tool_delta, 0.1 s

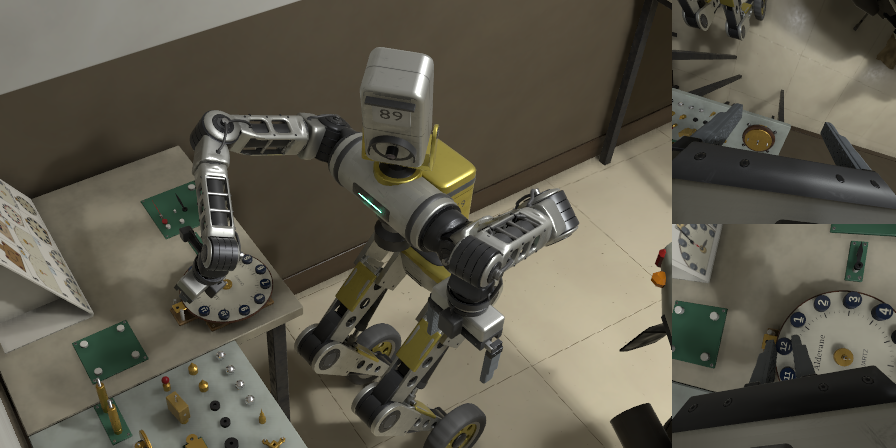R -294 1404 1211, -41 86 30, 59 0 81, 22. L 206 1135 858, 0 100 0, 62 0 -78, 110. Base. Camera 1469, 1 70 71, 100 -1 0

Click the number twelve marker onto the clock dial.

R498499503500500499478 L500500500
